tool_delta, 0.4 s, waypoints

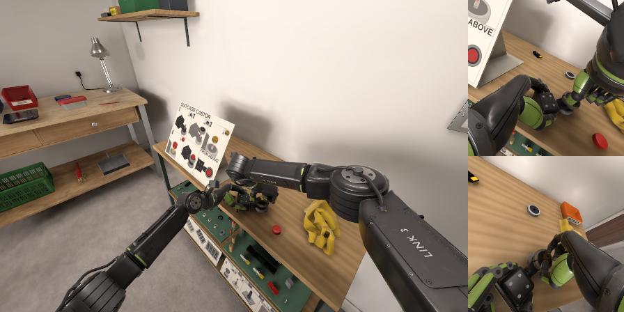R 109 531 475, -1 100 0, 95 1 31, 6, tips 17 33 106, 19 63 107, 7 43 71, -10 40 63, -21 39 57. L 40 542 484, 83 56 -6, -9 1 -100, 45, tips 16 -18 124, 25 -78 125, 7 -77 125, -10 -43 56, -22 -41 51. Base. Camera 574, 0 56 83, 100 0 0

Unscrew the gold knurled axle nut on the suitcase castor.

R501504500500500397494t502514493i502486493m500500496r500500496l500500496 L491502505500499500485t502447475i496529491m499528490r500500500l500500500 B500500500
